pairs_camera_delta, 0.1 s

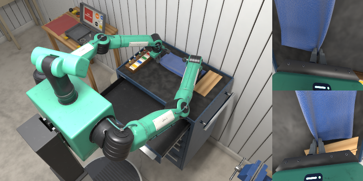R 385 -65 1540, 16 53 83, 68 -67 29, 7. L 163 -219 1678, 16 53 83, -69 66 -29, 7. Base. Camera 2175, -7 -61 -79

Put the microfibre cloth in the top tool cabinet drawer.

R: position x=+1 y=-1 z=+0 rotation rx=-0.3 ry=+0.1 rz=+0.1 grip=-1 | L: position x=+0 y=-1 z=+1 rotation rx=+0.3 ry=-0.3 rz=+0.3 grip=-2 | base forward=+0 left=+0 turn_left=+0.0
